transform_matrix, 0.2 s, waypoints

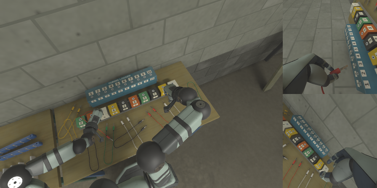R 391 -382 1233, 0 0 -100, 100 0 0, 15, tips 13 20 104, 12 59 106, 5 36 62, -8 34 55. L 533 4 1087, 72 13 -68, -50 78 -37, 2, tips 14 -29 104, 13 -51 105, 5 -38 53, -9 -36 47. Base. Camera 120 -172 1915, 45 -12 -89, -38 -92 -6
right matrix: 0.000 1.000 -0.002 0.391 1.000 0.000 0.002 -0.382 0.002 -0.002 -1.000 1.233; gripper: 0.015; thumb: 0.013 0.020 0.104; index: 0.012 0.059 0.106; middle: 0.005 0.036 0.062; ring: -0.008 0.034 0.055
left matrix: -0.486 -0.497 0.719 0.533 -0.606 0.784 0.133 0.004 -0.630 -0.372 -0.682 1.087; gripper: 0.002; thumb: 0.014 -0.029 0.104; index: 0.013 -0.051 0.105; middle: 0.005 -0.038 0.053; ring: -0.009 -0.036 0.047
base: 0.000 0.000 0.000

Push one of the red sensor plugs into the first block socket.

right matrix: 0.000 1.000 -0.001 0.390 1.000 0.000 0.001 -0.383 0.001 -0.001 -1.000 1.233; thumb: 0.012 0.020 0.104; index: 0.013 0.060 0.105; middle: 0.005 0.037 0.063; ring: -0.008 0.034 0.056
left matrix: -0.507 -0.479 0.717 0.569 -0.512 0.836 0.197 0.037 -0.694 -0.268 -0.669 1.067; gripper: 0.000; thumb: 0.015 -0.038 0.101; index: 0.014 -0.043 0.102; ring: -0.009 -0.035 0.048
